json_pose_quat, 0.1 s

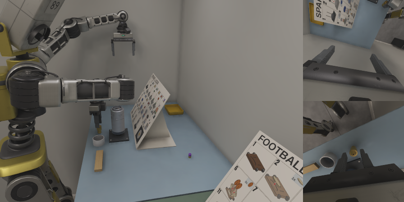R 308 80 917, 0 0 -100, 48 87 0, 41. L 547 282 1241, 0 0 -100, -96 27 0, 110. Base. Camera 87 -863 1397, 47 81 -35, 87 -50 1
{"right": {"position": [0.308, 0.080, 0.917], "rotation": [0.001, 0.250, 0.968, -0.001], "gripper": 0.041}, "left": {"position": [0.547, 0.282, 1.241], "rotation": [0.003, 0.603, -0.798, 0.000], "gripper": 0.110}, "base": [0.000, 0.000, 0.000]}

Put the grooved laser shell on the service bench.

{"right": {"position": [0.309, 0.078, 0.965], "rotation": [0.001, 0.364, 0.931, -0.001]}, "left": {"position": [0.547, 0.281, 1.241]}}
